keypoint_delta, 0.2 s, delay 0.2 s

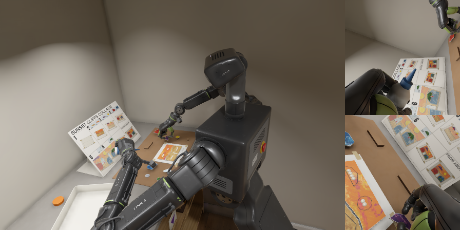R -106 738 1159, 0 100 1, -99 0 -10, 7, tips 17 30 106, 18 61 108, 6 44 67, -10 41 59, -22 41 54. L -295 594 847, -57 66 49, -9 54 -84, 4, tips 15 -34 123, 20 -55 125, 4 -52 124, -13 -51 121, -27 -60 109. Base. Camera 769, -4 44 90, 100 9 0

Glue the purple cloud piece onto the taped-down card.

R491499443495500491509501501t500503499i501495498m500500499r500501499l501500499 L500500500500497503499502496t500494499i501504499m500500500r501501499l501502500
